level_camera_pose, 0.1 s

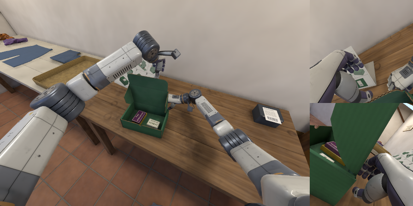R 56 585 541, -48 88 5, -85 -48 24, 29, tips 15 25 124, 21 69 126, 4 69 126, -12 70 122, -27 72 109. L 25 325 546, 4 99 14, -31 15 -94, 59, tips 15 -10 124, 21 -84 126, 4 -85 125, -13 -85 122, -28 -88 109. Base. Head -7 45. Camera 641, 0 70 71, 100 0 0
R514646385452588505415452524029t500500500i500500500m500500500r500500500l500500500 L506581386504599514469515406059t500500500i500500500m500500500r500500500l500500500 B500500500 E500500

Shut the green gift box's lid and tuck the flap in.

Ri500499500l500501500 L503583376506598518469519407066t500505500i500497500m500497500r500497500l500498500
